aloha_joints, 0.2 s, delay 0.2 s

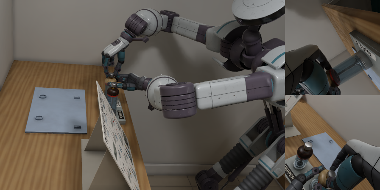R joints 108 75 -73 127 68 -68 42, 639 -294 177, 1 0 -100, 97 23 0, 8, tips 22 38 153, 24 77 155, 9 56 79. L joints 114 9 -112 116 -22 -68 19, 639 -293 135, 99 -13 -1, 13 99 1, 27, tips 21 -25 153, 22 -90 154, 8 -56 79. Torso joints 413. Base. Camera 1065 1231 809, -33 -85 -42, -94 30 13
[1.988, 0.151, -1.961, 2.030, -0.391, -1.185, 0.331, 0.23, 0.021, -0.025, 0.153, 0.022, -0.090, 0.154, 0.008, -0.056, 0.079, 1.892, 1.311, -1.275, 2.224, 1.181, -1.187, 0.729, 0.07, 0.022, 0.038, 0.153, 0.024, 0.077, 0.155, 0.009, 0.056, 0.079, 0.413, 0.000, 0.000, 0.000]

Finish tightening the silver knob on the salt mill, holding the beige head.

[1.986, 0.148, -1.962, 2.029, -0.389, -1.192, 0.329, 0.10, 0.024, -0.058, 0.144, 0.027, -0.058, 0.145, 0.008, -0.056, 0.078, 1.894, 1.288, -1.272, 2.250, 1.098, -1.284, 0.912, 0.00, 0.031, 0.071, 0.140, 0.030, 0.046, 0.142, 0.009, 0.056, 0.079, 0.413, 0.000, 0.000, 0.000]
